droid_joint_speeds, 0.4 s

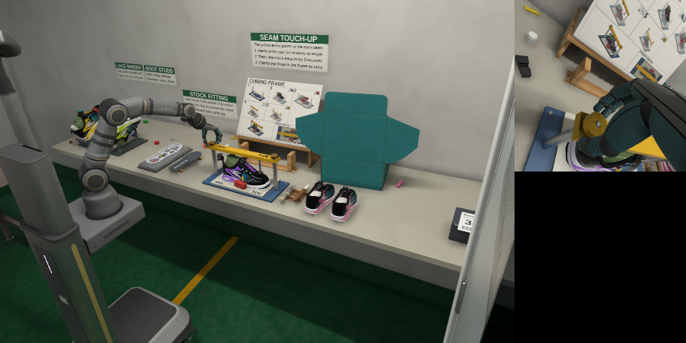R joints 31 22 14 90 -15 32 15, 566 -179 182, 0 0 -100, 91 -42 0, 39, tips 13 13 104, 18 65 106, 4 65 105. Torso joints 502. Base. Camera -683 -1275 922, 72 49 -48, 53 -84 -7

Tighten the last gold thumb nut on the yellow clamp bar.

[0.00, 0.00, 0.00, 0.00, 0.00, 0.00, 0.00, 0.68, 0.000, 0.007, 0.000, 0.000, -0.017, 0.000, 0.000, -0.014, 0.000, 0.000, 0.000, 0.000, 0.000]
